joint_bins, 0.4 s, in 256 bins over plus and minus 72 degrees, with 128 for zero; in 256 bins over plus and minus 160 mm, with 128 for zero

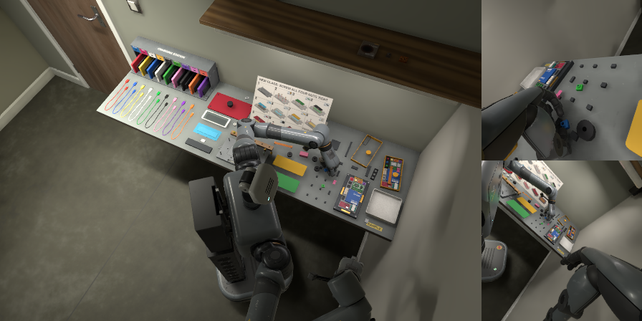R joints 95 141 -62 125 -44 91 144, 276 -317 1180, -4 -24 -97, 65 73 -21, 96, tips 17 -13 122, 29 106 123, 6 107 125, -18 107 121. L joints 3 58 -11 125 78 -70 -31, 465 231 808, 0 0 -100, -42 91 0, 10, tips 17 -28 107, 26 -65 108, 6 -44 75, -13 -40 67. Torso joints 578. Base. Camera 14 -427 2304, 2 48 -88, 98 -20 -8

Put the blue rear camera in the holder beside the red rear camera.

128 128 128 128 128 128 128 255 128 128 128 128 128 128 128 128 128 128 128 128 128 128 127 127 128 128 128 22 128 126 128 128 130 128 128 128 128 128 128 128 128 128 128 128
